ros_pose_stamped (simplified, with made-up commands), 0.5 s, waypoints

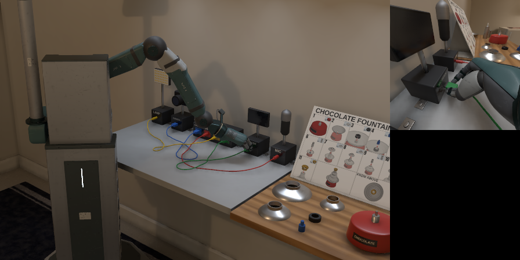R -3 -686 42, 41 -52 -75, -75 -66 5, 5, tips 17 33 124, 15 62 125, 7 44 63. Base. Camera -2054 -278 946, 93 -8 -37, -8 -100 1
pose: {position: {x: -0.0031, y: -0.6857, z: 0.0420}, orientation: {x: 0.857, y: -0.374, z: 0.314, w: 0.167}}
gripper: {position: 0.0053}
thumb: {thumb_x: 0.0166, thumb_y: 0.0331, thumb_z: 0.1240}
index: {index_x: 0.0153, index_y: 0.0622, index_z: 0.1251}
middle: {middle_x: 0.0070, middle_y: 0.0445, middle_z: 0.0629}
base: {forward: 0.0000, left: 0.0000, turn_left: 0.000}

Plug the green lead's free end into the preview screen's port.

pose: {position: {x: -0.0087, y: -0.6799, z: 0.0419}, orientation: {x: 0.854, y: -0.378, z: 0.314, w: 0.169}}
gripper: {position: 0.0000}
thumb: {thumb_x: 0.0168, thumb_y: 0.0400, thumb_z: 0.1220}
index: {index_x: 0.0163, index_y: 0.0542, index_z: 0.1231}
middle: {middle_x: 0.0069, middle_y: 0.0446, middle_z: 0.0629}
